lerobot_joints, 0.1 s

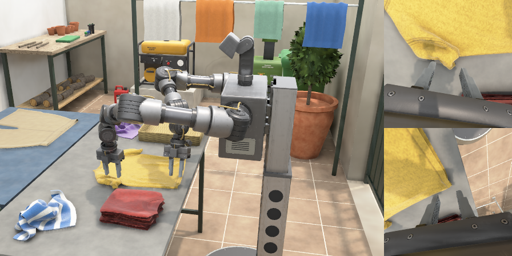R joints 98 -10 -105 115 -56 -11 -45, 322 120 67, 0 32 -95, -98 19 7, 35. L joints 104 20 -122 84 -57 19 55, 590 179 72, -1 -13 -99, -98 19 -1, 50. Torso joints 687. Base. Camera -21 1690 923, 16 -92 -37, -98 -18 1
{"right_j1.pos": 97.5, "right_j2.pos": -10.5, "right_j3.pos": -105.4, "right_j4.pos": 115.3, "right_j5.pos": -56.2, "right_j6.pos": -10.8, "right_j7.pos": -45.2, "right_grip.pos": 31, "left_j1.pos": 103.7, "left_j2.pos": 20.2, "left_j3.pos": -122.4, "left_j4.pos": 84.2, "left_j5.pos": -57.1, "left_j6.pos": 19.4, "left_j7.pos": 54.7, "left_grip.pos": 45, "t1.pos": 687.4, "forward.pos": 0.0, "left.pos": 0.0, "turn_left.pos": 0.0}

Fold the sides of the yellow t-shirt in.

{"right_j1.pos": 98.8, "right_j2.pos": -11.5, "right_j3.pos": -103.9, "right_j4.pos": 114.3, "right_j5.pos": -58.7, "right_j6.pos": -7.4, "right_j7.pos": -35.2, "right_grip.pos": 31, "left_j1.pos": 105.3, "left_j2.pos": 18.6, "left_j3.pos": -124.3, "left_j4.pos": 83.5, "left_j5.pos": -56.9, "left_j6.pos": 21.4, "left_j7.pos": 46.4, "left_grip.pos": 42, "t1.pos": 686.3, "forward.pos": -0.2, "left.pos": 0.0, "turn_left.pos": 0.0}
